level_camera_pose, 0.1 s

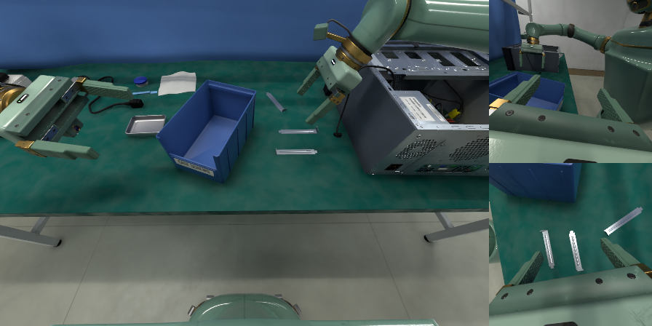R 164 293 389, -45 90 -1, -1 0 100, 110. L -215 187 210, 99 7 -11, -12 11 -99, 110. Camera 399, 0 83 56, 100 0 0
R541573347455590499499500600110 L446547302599507489488511401110

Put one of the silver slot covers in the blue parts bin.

R543574348456590500499500600110
